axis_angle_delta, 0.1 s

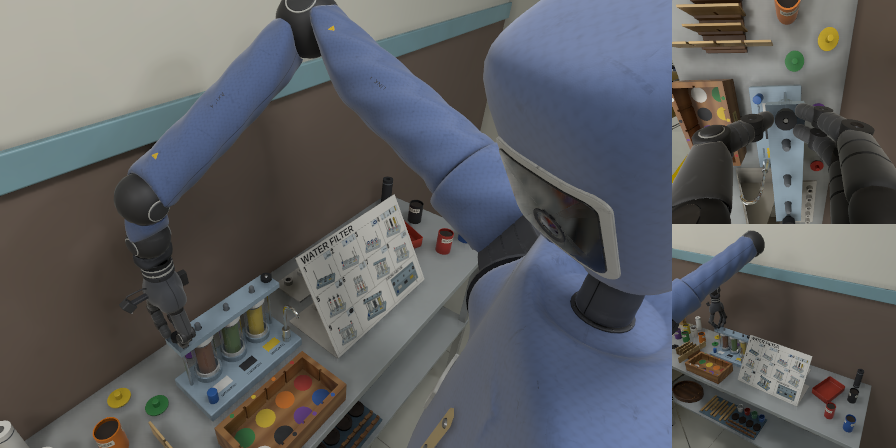R 717 -149 1067, 0 0 -100, 93 -36 0, 26, tips 0 -25 177, 15 24 178, -15 24 178. Base. Camera 148 288 1822, 33 -74 -58, -91 -42 2

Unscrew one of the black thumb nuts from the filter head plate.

position: 0.0 0.1 -0.1; rotation: 0.00 0.00 -1.00 17.7; gripper: 2.8; thumb: 0.0 -0.1 0.0; index: 0.0 0.1 0.0; middle: 0.0 0.1 0.0
base: 0.0 0.0 0.0
